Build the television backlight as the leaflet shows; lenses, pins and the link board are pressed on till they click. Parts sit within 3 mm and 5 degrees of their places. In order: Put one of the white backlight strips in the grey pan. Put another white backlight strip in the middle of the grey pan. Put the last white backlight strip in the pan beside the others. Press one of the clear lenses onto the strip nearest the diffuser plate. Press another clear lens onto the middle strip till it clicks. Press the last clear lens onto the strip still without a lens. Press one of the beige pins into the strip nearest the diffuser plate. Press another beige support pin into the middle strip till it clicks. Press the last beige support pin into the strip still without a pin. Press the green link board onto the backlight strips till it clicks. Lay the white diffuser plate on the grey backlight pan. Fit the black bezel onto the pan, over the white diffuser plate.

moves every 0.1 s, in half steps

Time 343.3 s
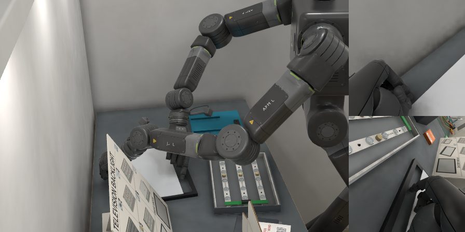C527 R490753650476597494520499402071t515488623i515606623m506543574r490541566l478539560e527668734 L438752638492598519599510490000t521456580i517452625m506457574r490460566l478461560e533696585

R492498499 L512500501
R492498497 L512498503
R492500499 L510498503
R494500500 L510496503
R496498500 L508496503e499498492
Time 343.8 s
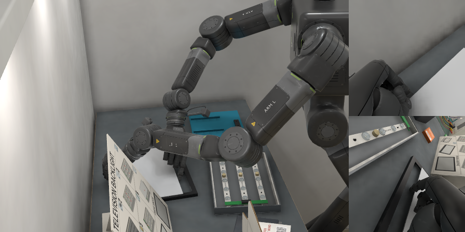C527 R488753649476597494520499402072t516488623i515606623m506543574r490541566l478539560e527669733 L440753638492598519599510490000t521456580i517452625m506457574r490460566l478461560e534697584

R496498500t499500500 L508498503
Rt498500500 Li500502499
hold
R498498502t497501499
hold
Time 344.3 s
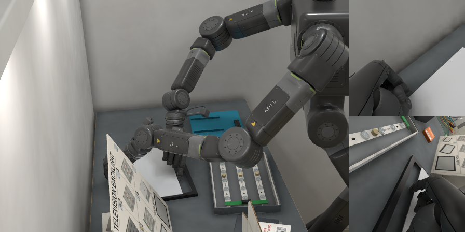C527 R487753649476597495520499402072t517487623i516606623m506543574r490541566l478539560e527669733 L441752639492598519599510490000t521456580i517449625m506457574r490460566l478461560e534697583

Rt496503500i499499500 Li501504499
Rt496504501
Rt496505501 Li501505499
Ri499498500
Ri499497501 Li501507498
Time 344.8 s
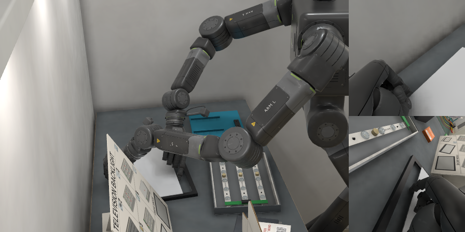C527 R487753649476597495520500402071t516488622i516605623m506543574r490541566l478539560e527669733 L441752639492598519599510491000t521456580i517449625m506457574r490460566l478461560e534697583

Ri499496502 Li501507498
Ri499494502 Li501507498
Rt496504501i499493502 Li501507497
Ri499494501 Li501507497
Li501508497
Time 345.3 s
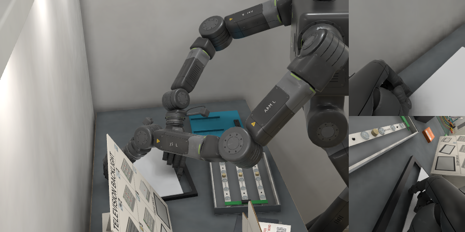C527 R487753649476597494520499402068t516489623i516601625m506543574r490541566l478539560e527669733 L441753638492598519599510491000t521456580i517451625m506457574r490460566l478461560e534697583

hold
Rt496504500i499495501 Li502509497
Li501508497
Ri499494501
Ri499493501
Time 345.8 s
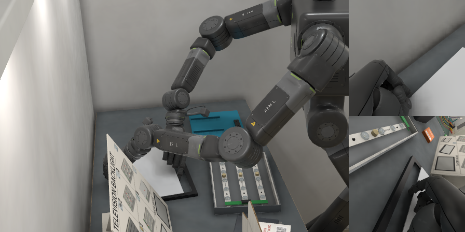C527 R487753649476597494520499402067t516490622i516600625m506543574r490541566l478539560e527669733 L441752638492598518599510491000t521456580i517452624m506457574r490460566l478461560e534697583

Ri499493502 L506498502i501506498
Ri499493502
Rt495503501i499492502 Li501506498
hold
hold
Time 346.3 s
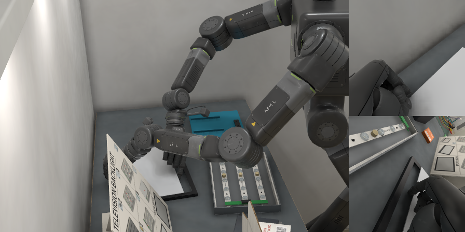C527 R487753649476597494520499402066t515490623i515598626m506543574r490541566l478539560e527669733 L441752638492598519599510491000t521456580i517452625m506457574r490460566l478461560e534697583

Rt496503500i499494501 Li501507497
Ri499495501
hold
R496498504t496502500i499496500 L504496504
R496480502 L506478502i501506498
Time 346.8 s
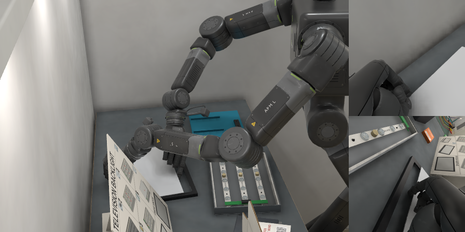C527 R487753649476597494520499402064t515491623i515597626m506543574r490541566l478539560e527669733 L441752638492598518599510491000t521456580i517452625m506457574r490460566l478461560e534697583

R496458502500502502500i499497500 L508456505
R502432496500504502500e485442513 L516432505500504500500
R513416493500508502500t497501500e481420513 L525418508500508500500i502509496
R527408488500512502500i499499500e479398509 L537412511500514500500i502510496
R539412485500518500500e482394501 L547416513500518500500
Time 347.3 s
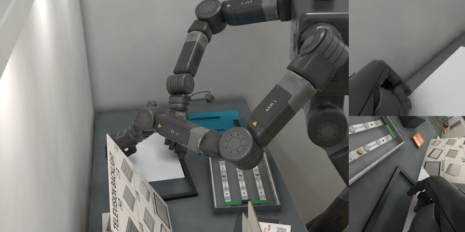C527 R491737647475597496514499401063t516492623i516596626m506543574r490541566l478539560e523655736 L445735639492598519598511485000t521456580i517449625m506457574r490460566l478461560e534694577

R551418482500522500500e491418507 L557422516500522498500
R556422478500524500500i498498501e501460516 L561426517500524498500i501511496
R560426476500526500500e505490518 L565428519500526498500
R560426476498526500500 L569428519500528500500
R556434478498526502500t495501500 L567434519500526500500i502512495
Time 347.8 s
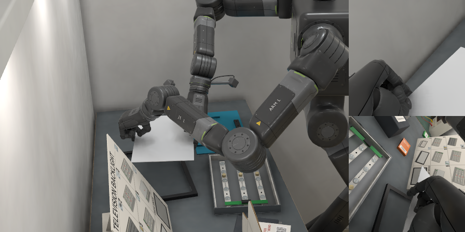C527 R504721642476597500496499400063t516492623i516595627m506543574r490541566l478539560e523645739 L457720643496598520594511468000t521456580i517449625m506457574r490460566l478461560e535689567

R550438480500524502500i498500499 L563442517500524498500i502512495
R537450485500520500500i497501499 L553454514500520498500i502513495
R529460488500516500500i497502499 L543462511500516498500i503515494
R514476495i497503499 L528476506500510498500
R504486500 L518488505500506498500i503514494
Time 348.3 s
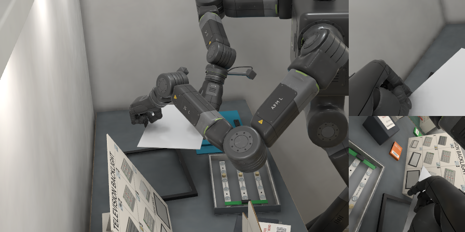C527 R514710638476597503482499402063t516492623i516597626m506543574r490541566l478539560e523645737 L468710645499598520589511455000t521456580i517451625m506457574r490460566l478461560e535686563

R496494504 Li503513494
Rt494501499 Li502513494
L508498503
R494496506500502502500t492500499
Rt492500500 Li496511495
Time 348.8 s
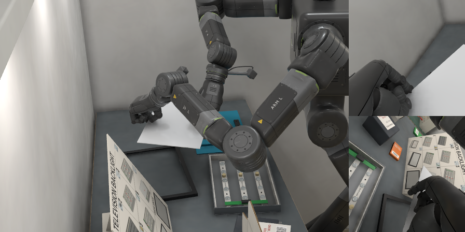C527 R514710638476597503482499402063t517493623i515598626m506543574r490541566l478539560e522645737 L468709645499598520588510454000t521456580i523455623m506457574r490460566l478461560e535686563

Rt491500500 Li496509496
Li498511495
Li501512494
hold
Li502510495
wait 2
Ri498500500
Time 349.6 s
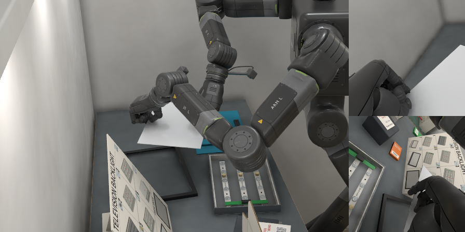C527 R514710638476597503481499402063t515493624i515598626m506543574r490541566l478539560e523645737 L468709645500598521588510454000t521456580i518455623m506457574r490460566l478461560e535686563

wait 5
Rt494500499i498501499
B499500501
Ri498502499 B497500502
R494496504 B496499503
B495499503
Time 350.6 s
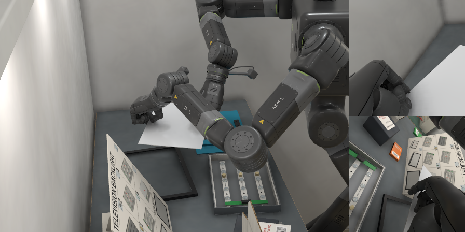C527 R515710638476597503482499402063t515493623i515599625m506543574r490541566l478539560e523645737 L469709644499598521589510455000t521456580i518455623m506457574r490460566l478461560e536686563

Ri498500500 B494499504
Rt495500500 B493499505
B493499506
B492499507
B491499507
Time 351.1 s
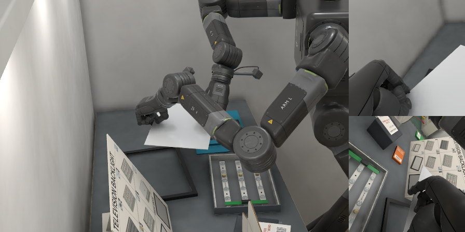C527 R519710636476597503484499401063t516493624i515599626m506543574r490541566l478539560e525645735 L473709642499598520589510456000t521456580i518455623m506457574r490460566l478461560e542686562

B490499508
Rt494500499 B490499508
B489499508
B489499508
B489498509
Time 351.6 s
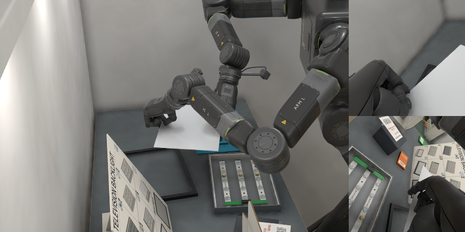C527 R525710634476597502487499401063t516493623i515599626m506543574r490541566l478539560e528645733 L479709639498598520591510459000t521456580i518455623m506457574r490460566l478461560e550686560

B489498509
B489498508
B490499508
Ri498501499 B490499508
R492498503 B490499508
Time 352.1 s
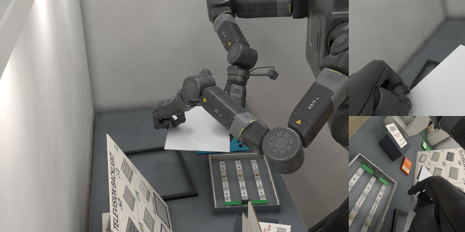C527 R531710632476597501490499401063t516493623i515598626m506543574r490541566l478539560e532645731 L485709635498598520592510462000t521456580i518455623m506457574r490460566l478461560e559686559

B491499507
B492499506
Ri498500500 B493499505
B493499505
Ri498499500 B494499505
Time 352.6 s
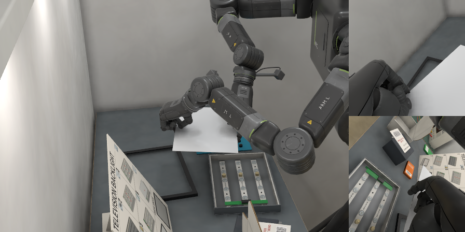C527 R536710631476597501492499400063t516493623i516598626m506543574r490541566l478539560e534645730 L490709633497598520593510464000t521456580i518455623m506457574r490460566l478461560e565686558

B496499504
Ri498499500 B497500502
B498500501
Ri498499500
B499500501
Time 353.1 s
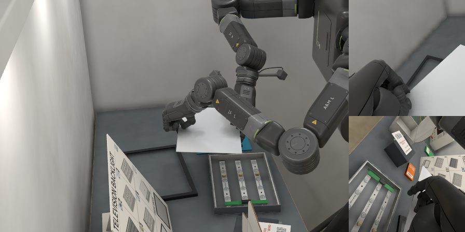C527 R538710630476597500493499400062t516493623i516597626m506543574r490541566l478539560e535645730 L492709632497598520593510465000t521456580i518455623m506457574r490460566l478461560e568686558

B498500502
B497499503
B495499503
B494499504
B493499506
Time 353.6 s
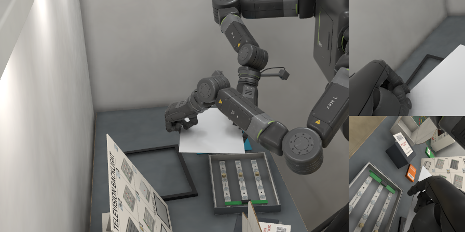C527 R540710630476597500494499400062t516493623i516597626m506543574r490541566l478539560e537645729 L493709631497598520593510465000t521456580i518455623m506457574r490460566l478461560e571686558

B492499507
B491499507
B490499507
B490499508
Ri497499500 B489499508
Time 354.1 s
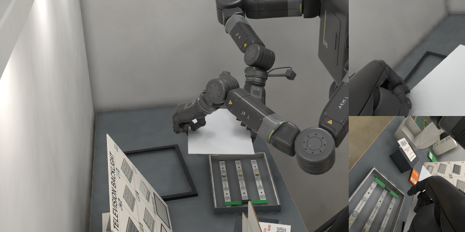C527 R546710629476597499496499400062t516493623i516597626m506543574r490541566l478539560e540645727 L499709628496598520594510468000t521456580i518455623m506457574r490460566l478461560e578686557

B489498508
B489498508
B490498508
B491499507
B491499507
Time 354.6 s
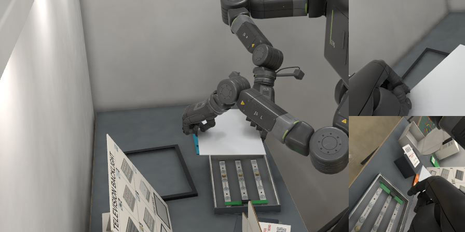C527 R552710628476597499499499400062t516493623i515596626m506543574r490541566l478539560e543645726 L506709626496598520595510471000t521456580i518455623m506457574r490460566l478461560e586686557

Ri497500500 B492499506
B493499505
B495500504
Ri497500499 B496500503
Ri497501499 B498500502
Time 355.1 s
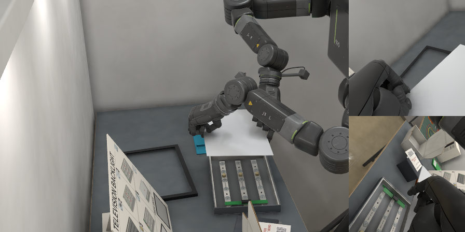C527 R556710627476597498501499400063t516492623i515597626m506543574r490541566l478539560e545645725 L510709624495598520596510472000t521456580i518455623m506457574r490460566l478461560e591686557

Ri497502499
Ri498502499
hold
hold
hold
hold
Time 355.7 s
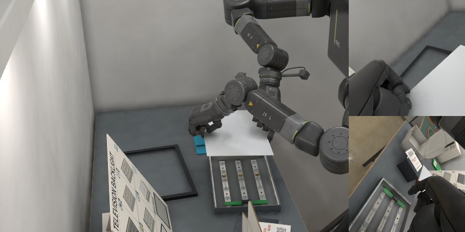C527 R556710626476597498501499400063t516493623i515598625m506543574r490541566l478539560e545645725 L510709624495598520596510473000t521456580i518455623m506457574r490460566l478461560e592686557

Ri498500500
hold
hold
Ri498500500
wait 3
Ri498500499
hold
Ri498501499
